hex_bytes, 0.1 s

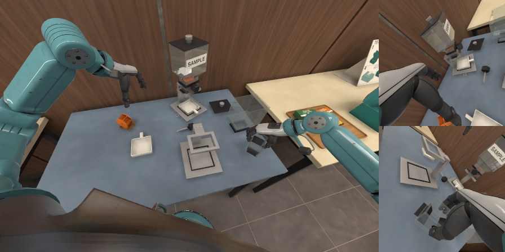R 301 485 294, 1 100 0, -81 1 59, 50, tips 15 13 124, 21 78 125, 4 78 125. L -200 294 387, 0 100 0, -28 0 -96, 96, tips 15 12 123, 21 -106 124, 4 -106 125. Base. Camera 587, 0 78 62, 100 0 0

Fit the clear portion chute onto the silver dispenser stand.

88F8777378028038D0A1B80080E7F98047F2800800800800800800800800800800000800800800800800800800800800800800800
